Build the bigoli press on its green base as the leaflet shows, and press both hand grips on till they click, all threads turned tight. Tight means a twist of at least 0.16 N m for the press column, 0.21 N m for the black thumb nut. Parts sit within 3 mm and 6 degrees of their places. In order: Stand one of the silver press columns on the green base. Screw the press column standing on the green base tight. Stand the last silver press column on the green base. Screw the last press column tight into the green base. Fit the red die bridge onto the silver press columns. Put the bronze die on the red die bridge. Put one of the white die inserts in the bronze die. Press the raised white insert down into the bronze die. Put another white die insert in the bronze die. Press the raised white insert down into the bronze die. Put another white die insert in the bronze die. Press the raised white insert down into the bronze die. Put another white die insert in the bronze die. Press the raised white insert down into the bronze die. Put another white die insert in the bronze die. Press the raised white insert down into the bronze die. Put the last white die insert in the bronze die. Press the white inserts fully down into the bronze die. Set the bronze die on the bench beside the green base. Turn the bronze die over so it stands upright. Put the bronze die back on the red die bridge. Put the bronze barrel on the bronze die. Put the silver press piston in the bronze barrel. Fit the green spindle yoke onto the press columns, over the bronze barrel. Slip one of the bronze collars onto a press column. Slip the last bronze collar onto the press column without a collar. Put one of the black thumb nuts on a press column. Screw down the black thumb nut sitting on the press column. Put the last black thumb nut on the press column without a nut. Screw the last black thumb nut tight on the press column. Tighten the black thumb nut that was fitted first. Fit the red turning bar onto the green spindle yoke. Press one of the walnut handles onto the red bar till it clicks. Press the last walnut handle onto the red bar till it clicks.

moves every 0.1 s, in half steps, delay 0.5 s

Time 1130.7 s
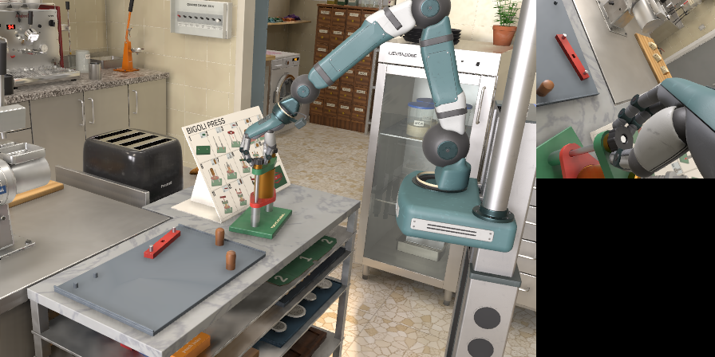C519 R499616615500599512400500506020t508528623i525563625m507563624e596509596

R503500504479532510500
R503500504480532512500t520528489i497486495
R503500504480532512500
R503500504480532514500t522529488
R503500504480528516500
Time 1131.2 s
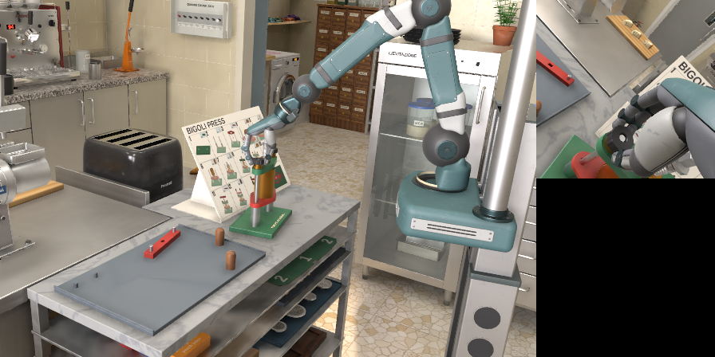C519 R499616615497600491406500535019t507529623i525563625m507564624e597509596

R502500502488518510500
Rt522528488i496484493
hold
Rt513529488
R502500500500500500500t502525490i497485494
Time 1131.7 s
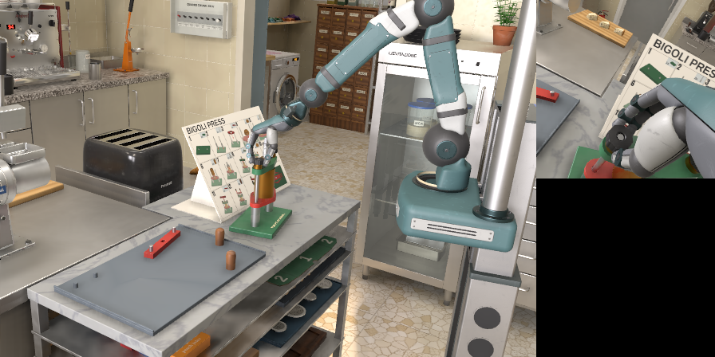C519 R500616615482595475420500560019t507530623i525564625m506564624e598509597

Rt494518494
Rt491517494i499488496
Rt490517494
Rt493515495i499490497m500489496
Rt496507498i499496498m500495498
